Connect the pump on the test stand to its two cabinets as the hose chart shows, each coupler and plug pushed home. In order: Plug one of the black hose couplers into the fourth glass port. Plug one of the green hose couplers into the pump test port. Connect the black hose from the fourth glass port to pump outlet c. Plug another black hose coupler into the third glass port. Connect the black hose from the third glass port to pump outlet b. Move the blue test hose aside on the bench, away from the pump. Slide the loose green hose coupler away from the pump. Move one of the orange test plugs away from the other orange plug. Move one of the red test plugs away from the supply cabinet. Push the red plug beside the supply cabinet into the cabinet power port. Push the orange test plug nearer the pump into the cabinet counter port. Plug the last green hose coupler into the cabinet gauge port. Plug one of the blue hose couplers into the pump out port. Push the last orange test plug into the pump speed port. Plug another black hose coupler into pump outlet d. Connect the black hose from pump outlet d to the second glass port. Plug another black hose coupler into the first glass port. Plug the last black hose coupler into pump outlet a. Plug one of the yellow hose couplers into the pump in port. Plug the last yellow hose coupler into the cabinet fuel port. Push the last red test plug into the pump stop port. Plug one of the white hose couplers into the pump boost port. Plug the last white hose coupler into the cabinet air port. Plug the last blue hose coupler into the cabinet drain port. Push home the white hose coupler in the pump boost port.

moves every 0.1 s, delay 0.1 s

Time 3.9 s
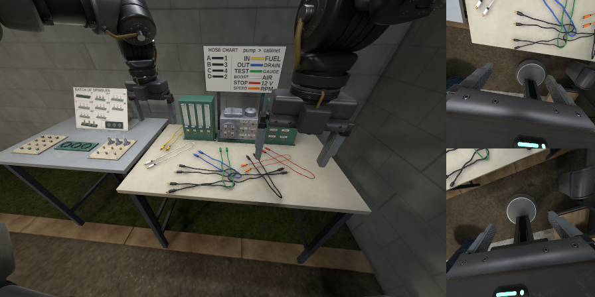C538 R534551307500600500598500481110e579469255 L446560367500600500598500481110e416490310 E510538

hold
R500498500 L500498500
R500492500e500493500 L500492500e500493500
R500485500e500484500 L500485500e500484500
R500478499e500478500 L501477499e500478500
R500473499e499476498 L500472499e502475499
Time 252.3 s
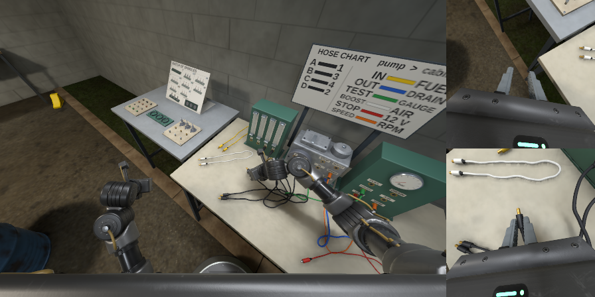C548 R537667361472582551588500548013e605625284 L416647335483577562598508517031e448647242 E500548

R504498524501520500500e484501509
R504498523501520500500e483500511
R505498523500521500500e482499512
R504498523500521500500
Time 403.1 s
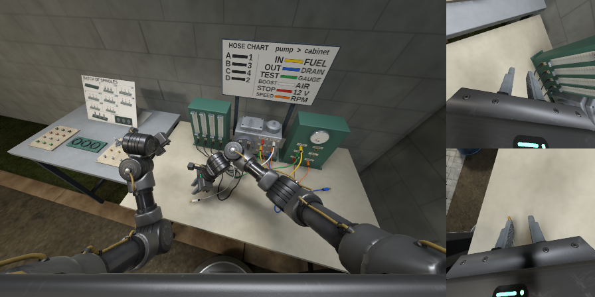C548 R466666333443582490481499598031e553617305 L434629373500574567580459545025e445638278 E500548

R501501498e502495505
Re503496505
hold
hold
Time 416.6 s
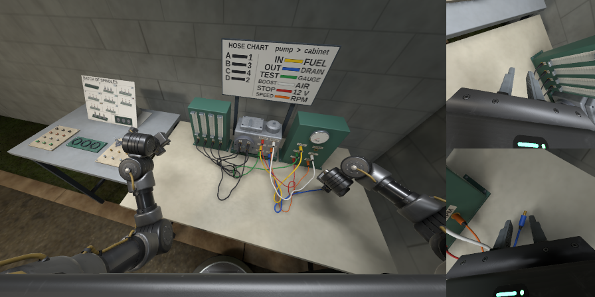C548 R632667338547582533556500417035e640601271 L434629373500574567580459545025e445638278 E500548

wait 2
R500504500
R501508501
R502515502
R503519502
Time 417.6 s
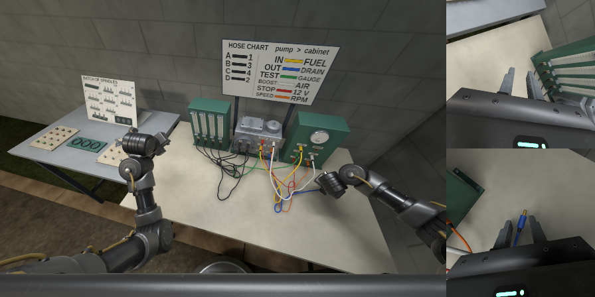C548 R633676339548582532556500417035e640603268 L433629373500574567580459545025e445638278 E500548

hold
R500501500
hold
hold
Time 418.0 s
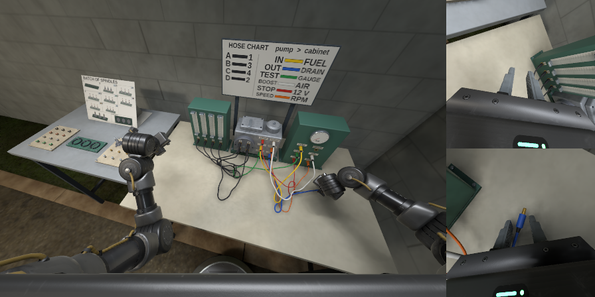C548 R633678339548582532556500417035e640603268 L434629373500574567580459545025e445638278 E500548

hold
R500500500500500500465
hold
hold
hold
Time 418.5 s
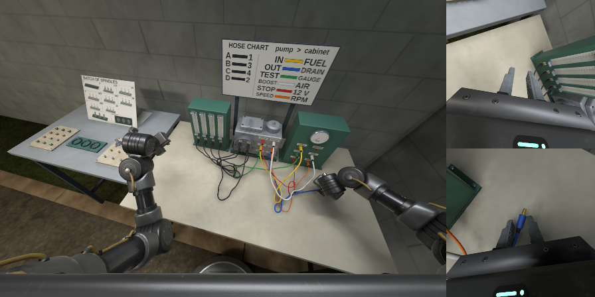C548 R633678339548582532556500417022e640603268 L434629373500574567580459545025e445638278 E500548

hold
hold
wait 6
R500497500
R500492500
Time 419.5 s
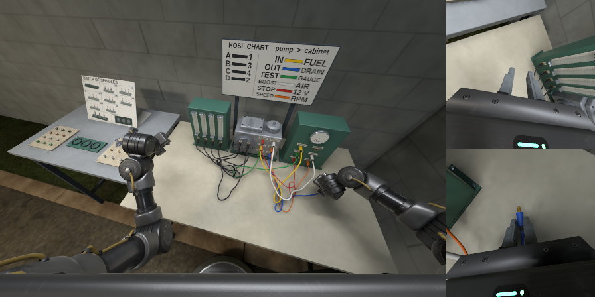C548 R633678339548582532556500417013e640603268 L434629373500574567580459545025e445638278 E500548

R500483501500499500500
R500476501500498500500
R498470502500495500500
R497466504500492500500
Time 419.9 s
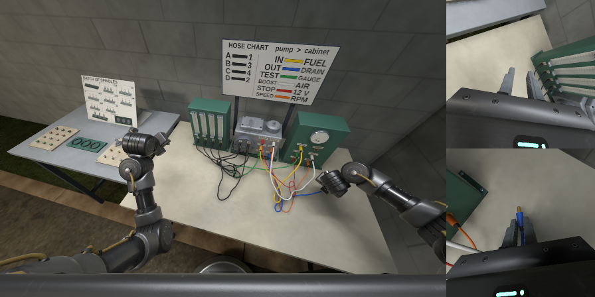C548 R633671339547582534558500419013e640602268 L434629373500574567580459545025e445638278 E500548

R495465506500487500500
R494464508500484500500e515473499
R494464508499482500500e517467498
R493465509500482500500e516466497
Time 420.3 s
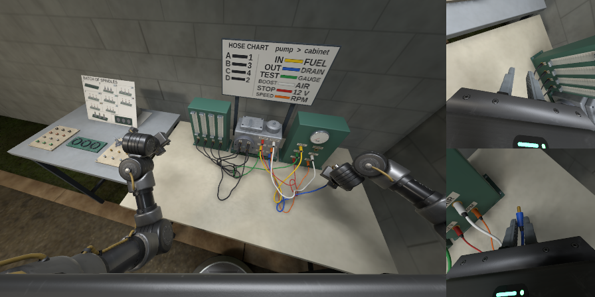C548 R631657342540582542572500431013e644595268 L434629373500574567580459545025e445638278 E500548

R489469512500481500500e513471498
R485475516500482500500
R480481523500482500500
R475488529500483500500
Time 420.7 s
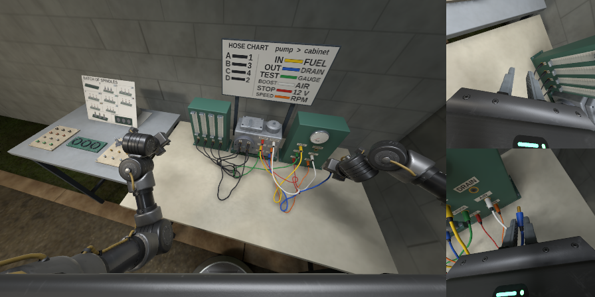C548 R626645347528582550587500451013e649584268 L434629373500574567580459545025e445638278 E500548

R474494530500484500500
R476497527501487500500
R482498520501491500500
R489498512501494500500
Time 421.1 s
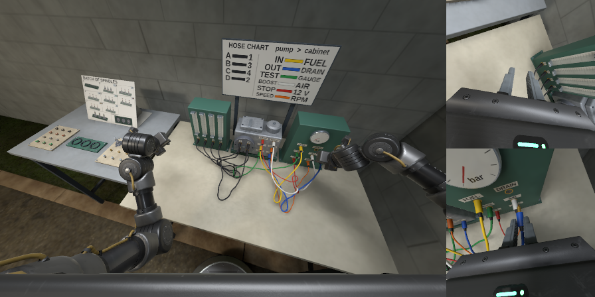C548 R617643358518582555595500470013e646586273 L434629373500574567580459545025e445638278 E500548

R495499505
hold
R500500500
hold
hold
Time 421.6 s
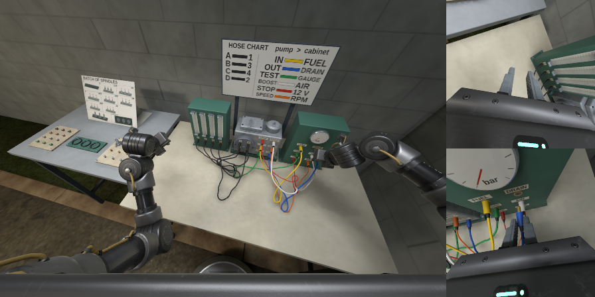C548 R615643361516581556596500473013e645587275 L433629373500574567580459545025e445638278 E500548

hold
R501499502499499500500
R503499505
R505500509498500501500
R506501512498500501500
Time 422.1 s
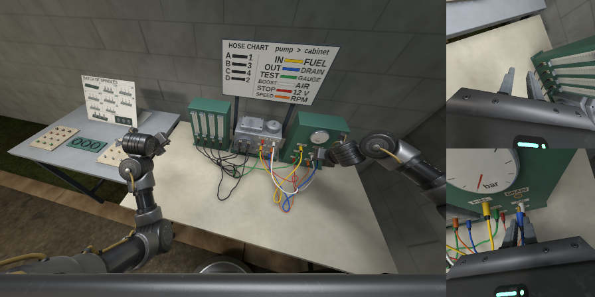C548 R616643362515582555597500474013e645586276 L434629373500574567580459545025e445638278 E500548

R506500513498500501500
R505499512
R504499510
R503500508
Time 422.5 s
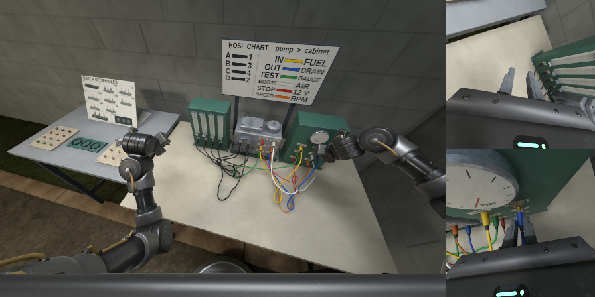C548 R618643367514583553597500474013e643586279 L434629373500574567580459545025e445638278 E500548

R503499508
R502499510 L500501501
hold
R502500510
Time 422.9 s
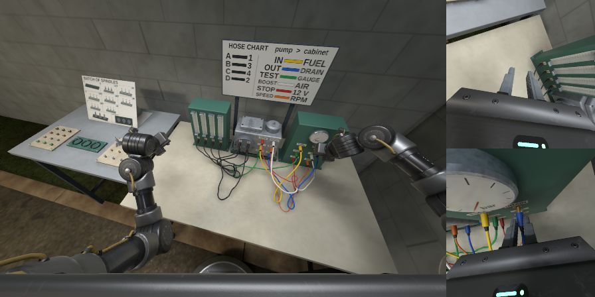C548 R618643369514584552597500474013e643587282 L434629373500574567580459545025e445638279 E500548

hold
R502500510
L500502503
R501500509
R500500506
R499500501
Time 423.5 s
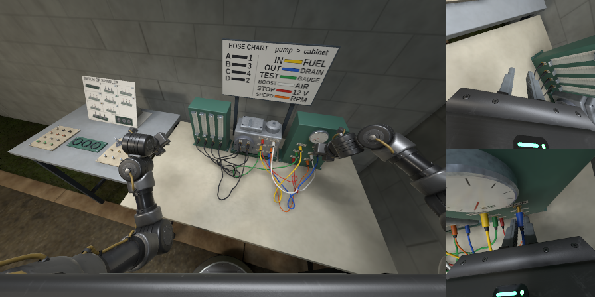C548 R618643369514584552597500474013e642587282 L433629373500574567580459545025e445638279 E500548

R497500495
R494500490 L500500501
R493500484 L501499500
R494499485
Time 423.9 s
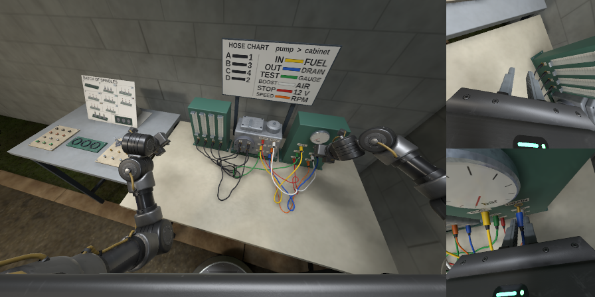C548 R617643365514583554597500474013e643587278 L433629372500574567580459545025e445638278 E500548

R495499488
R496500494
R498501498499500500500
R499501499
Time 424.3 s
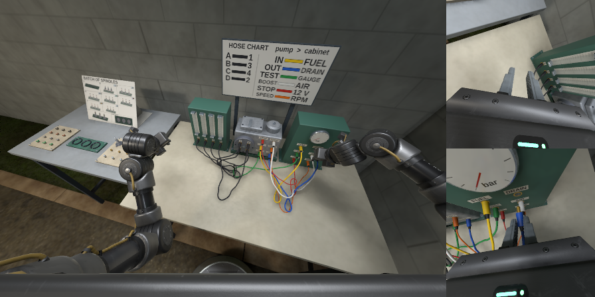C548 R615643361514583554597500474013e644587277 L434629373500574567580459545025e445638278 E500548

hold
hold
hold
hold
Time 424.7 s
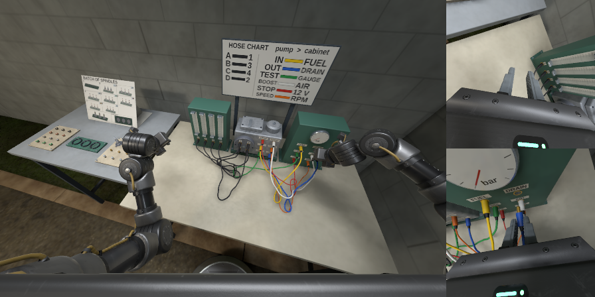C548 R615643361514583553597500474013e644587277 L434629373500574567580459545025e445638278 E500548

R501496501
R502493502
R503488504
R505486505e502487505
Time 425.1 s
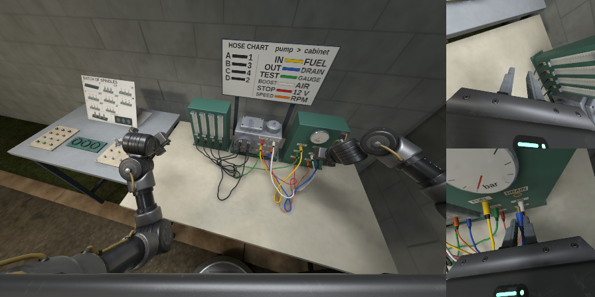C548 R615641361514583553597500474013e644586277 L434629373500574567580459545025e445638278 E500548

R505488508e502485506
R505493510e501489506
R504503509e498499504
R503510507e498503501
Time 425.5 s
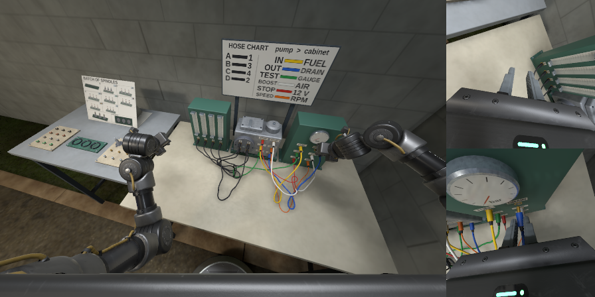C548 R617638365514583553597500474013e645582279 L434629373500574567580459545025e445638278 E500548

R502513505
R501512504
R501507506
R501503508
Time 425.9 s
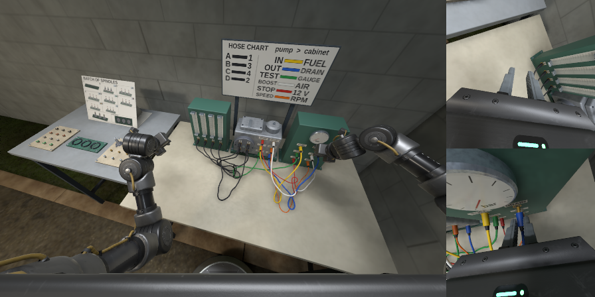C548 R618643367514584553597500474013e644584280 L434629373500574567580459545025e445638278 E500548

R502500508
R503500507
hold
hold
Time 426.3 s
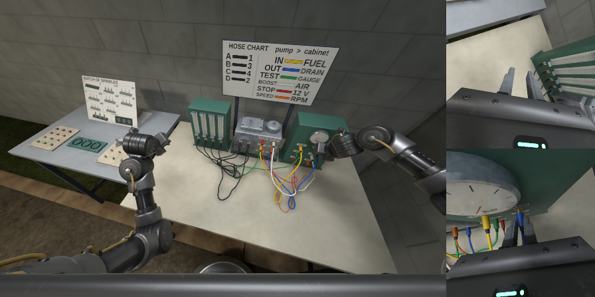C548 R619643370514584553597500474013e643584281 L434629373500574567580459545025e445638278 E500548

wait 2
R502500504
R503500507502500499500
R504500513503500499500
R506500518504501499500
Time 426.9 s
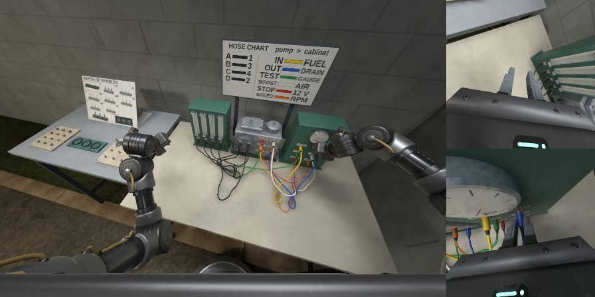C548 R619643370514584553597500475013e643584282 L434629373500574567580459545025e445638279 E500548

R505500519 L500501502
hold
L500502503
hold
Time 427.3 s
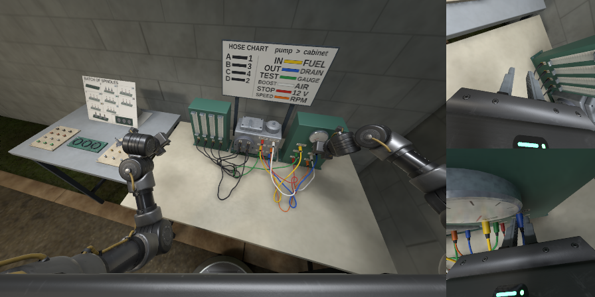C548 R620643373515583554597499475013e642585284 L434629373500574568580459544025e445639280 E500548

hold
R502499508502500500500
R500499503500500501500
R500499500
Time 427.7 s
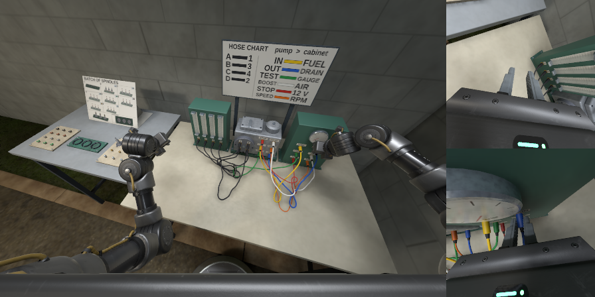C548 R619643373514583553597499475013e642585284 L433629373500574568580459545025e445639279 E500548

R499499498
R499499498501500500500 L500500500
R499499498
hold
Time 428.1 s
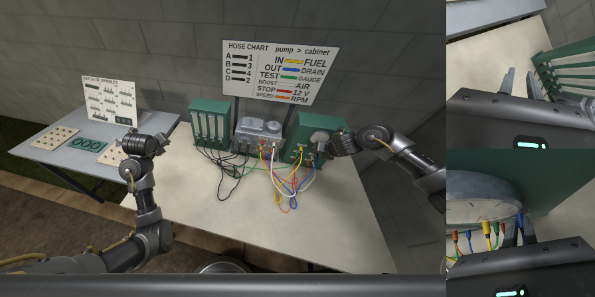C548 R619643371514583553597500474013e642585281 L433629373500574567580459545025e445638278 E500548

hold
R499499499500500500512
R500498499
R499492495
R497484489 L500500500
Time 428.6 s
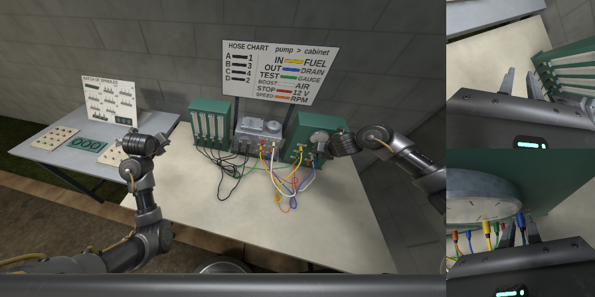C548 R619643371514583553597500474025e643585281 L433629373500574567580459545025e445638278 E500548

R495474482e508484497
R494468477e510475497
R495470478e510473497
R496478483e507477498
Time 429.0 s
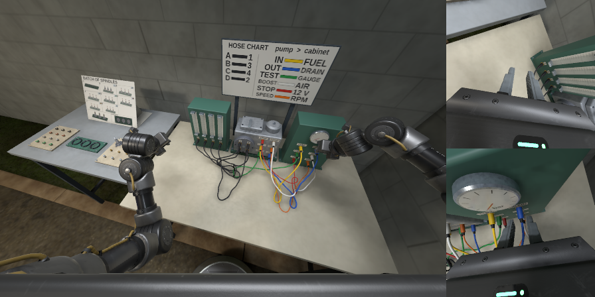C548 R617634365514583554597500474025e645578280 L433629373500574567580459545025e445638278 E500548

R498489490e504485499
Re501494500
hold
hold
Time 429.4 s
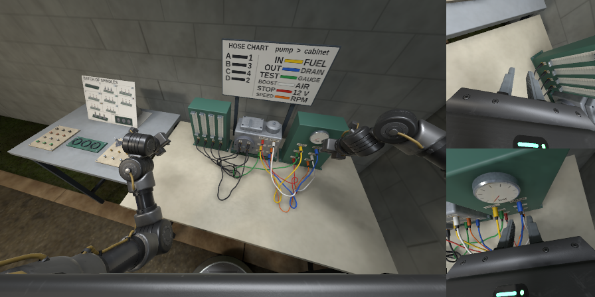C548 R616628360514583553597500474025e648572279 L434629373500574567580459545025e445638278 E500548

R500499500
hold
hold
R499499500
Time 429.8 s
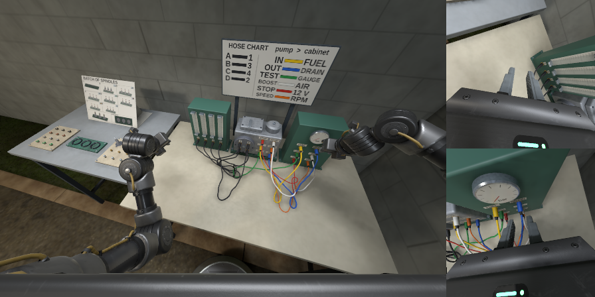C548 R616628360514583553597500474025e648572279 L433629373500574567580459545025e445638278 E500548

hold
hold
R500499500
hold
hold
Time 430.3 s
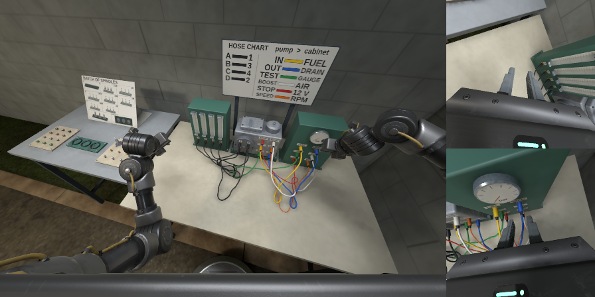C548 R616628360514583553597500474025e648572279 L433629373500574567580459545025e445638278 E500548

R500502501
R501506504e500499501
R502511507e499498502
R503514510e500501501
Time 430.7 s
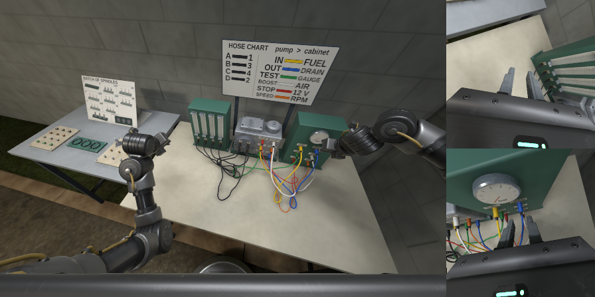C548 R616629361514583553597500474025e648572280 L433629373500574567580459545025e445638278 E500548

R503516511501500500500
R503518511
R503518512
R503518512501500500500
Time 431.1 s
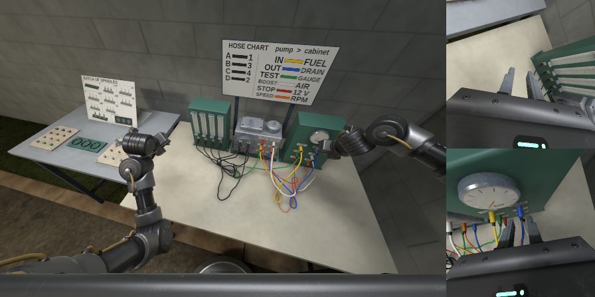C548 R618635365514583554597500474025e647574280 L433629373500574567580459545025e445638278 E500548

R503517511502500499500
R503516510
R502512508
R502507506
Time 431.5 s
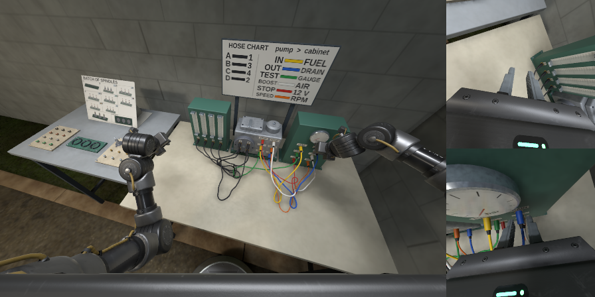C548 R619642370515582555597500474025e645578281 L433629373500574567580459545025e445638278 E500548

R501503503
hold
hold
R499500499500500500475
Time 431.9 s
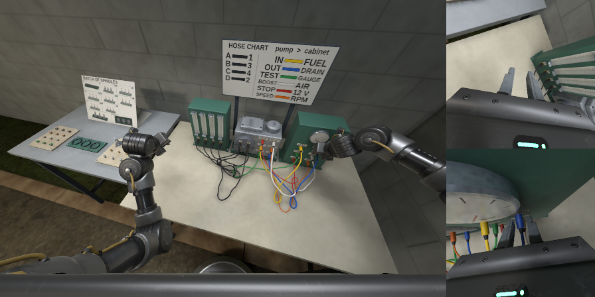C548 R620644371515582555597500474025e644579282 L433629373500574567580459545025e445638278 E500548

hold
hold
hold
hold
hold
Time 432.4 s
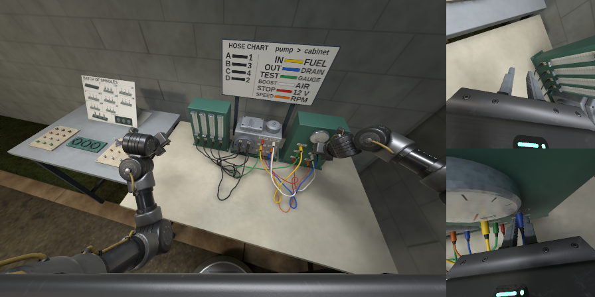C548 R619644371515582555597500474013e645579282 L434629373500574567580459545025e445638278 E500548

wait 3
R501500500
R501501500
hold
hold
R502501503501501500500
R503501507503501500500
R504502510506500499500
R505502513508500498500
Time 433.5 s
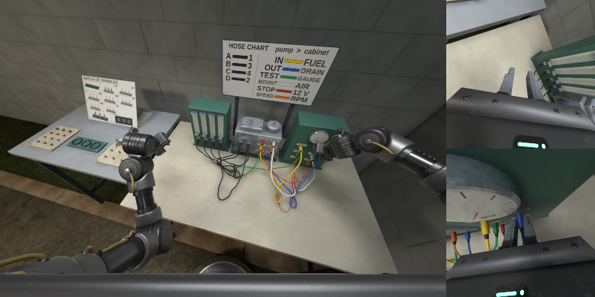C548 R620644372515581557597500474013e645579283 L434629373500574567580459545025e445638279 E500548

R505501514505499499500
R505501513501498500500 L501502503
R505501513498500500500
R504501513498503500500
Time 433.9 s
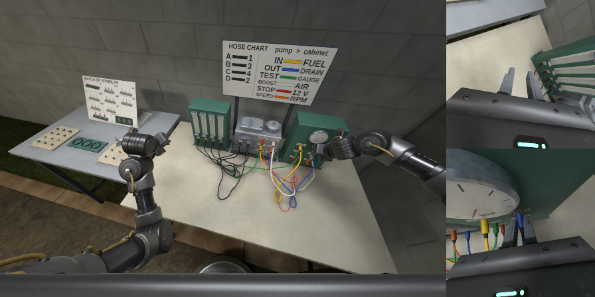C548 R620644373513580558597500477013e646580282 L434629373500574568580459544025e446638280 E500548

R504501514498505501500
R504501514498505501500
R504501514501502500500
R505502514504499499500 L502502505
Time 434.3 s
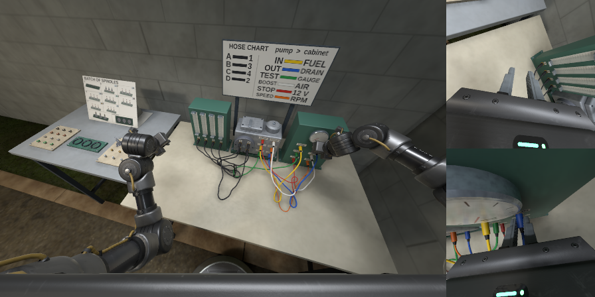C548 R620644373515584553596500473013e644580286 L434629373500574568580459545025e446639280 E500548

R505502514505499499500
hold
hold
R503501507502501500500
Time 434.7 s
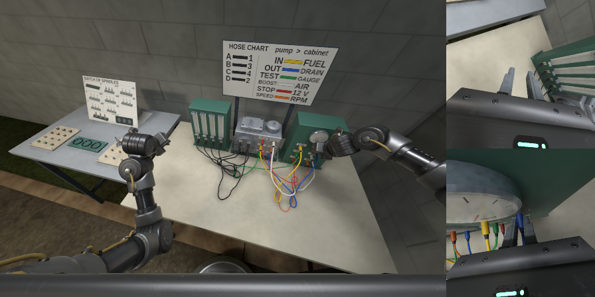C548 R620644373515583555597499475013e644580285 L434629373500574568580459544025e446638280 E500548

R502501501502501500512
R502501500
R500501499501500500500 L501500501
R499499498
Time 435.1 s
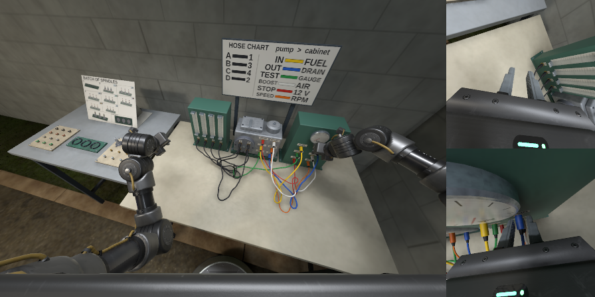C548 R620645371515582555597500474025e644579281 L433629372500574567580460545025e445638277 E500548

R498497498
R498492495
R497485490
R496475482
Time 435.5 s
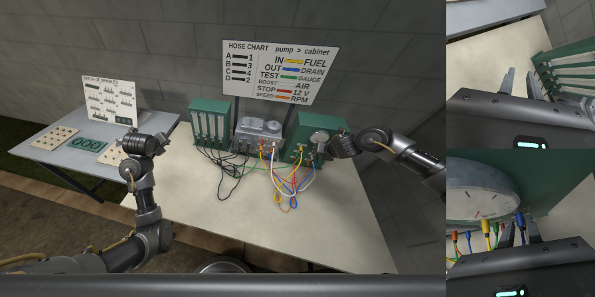C548 R619643370515582556597500474025e645579281 L433629373500574567580459545025e445638278 E500548

R494468476
R494469477
R495477483
R498489492
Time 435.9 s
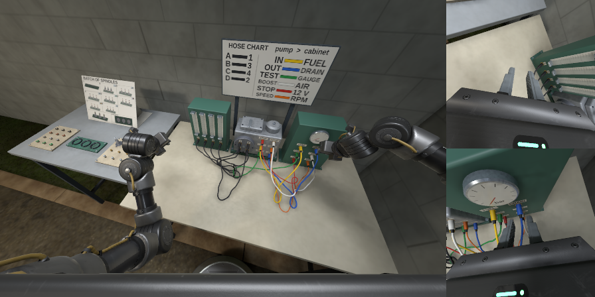C548 R617631362515581556597500474025e648574279 L433629373500574567580459545025e445638279 E500548

hold
R500500500
hold
hold
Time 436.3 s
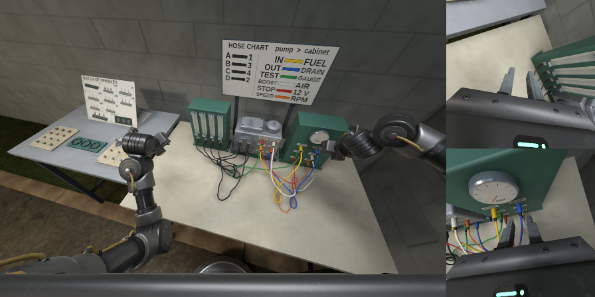C548 R617629360515582556597500474025e648572278 L433629373500574567580459545025e445638278 E500548

L500500499
hold
R499500501
hold
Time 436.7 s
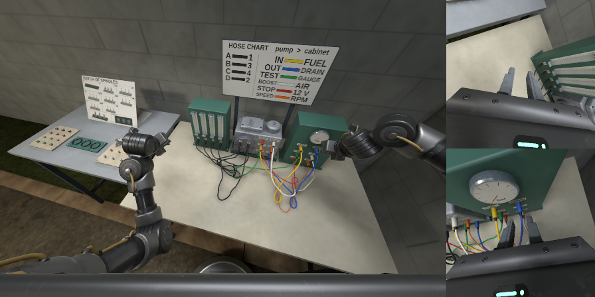C548 R617629360515582556597500474025e648572278 L434629373500574567580459545025e445638278 E500548

hold
hold
R500498495
R501495488
